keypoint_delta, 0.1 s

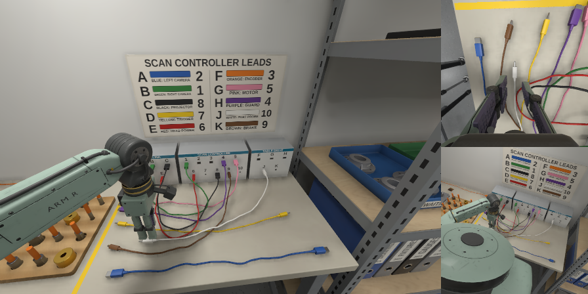R -199 432 309, -3 100 0, -7 0 100, 29. Base. Camera 490, 0 49 87, 100 0 0

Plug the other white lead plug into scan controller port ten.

R499516500500500505500500495
